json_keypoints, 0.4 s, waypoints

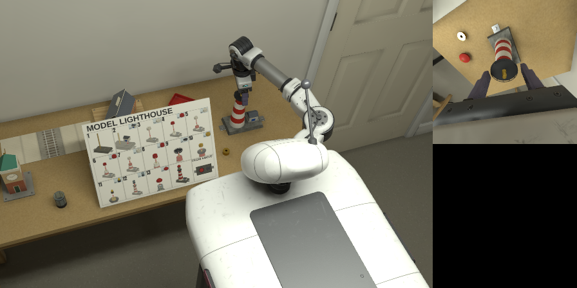R 768 -203 170, -3 -13 -99, 98 -20 0, 66. Base. Camera -363 426 1548, 55 -27 -79, -35 -94 7
{"arm": {"points": [771.2, -187.2, 289.0, 725.6, -194.9, 170.3, 809.6, -211.6, 170.0]}, "base": [0.0, 0.0, 0.000]}

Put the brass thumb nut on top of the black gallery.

{"arm": {"points": [756.3, -170.1, 313.0, 713.6, -161.4, 193.3, 796.9, -181.4, 192.8]}, "base": [0.0, -0.3, 0.000]}
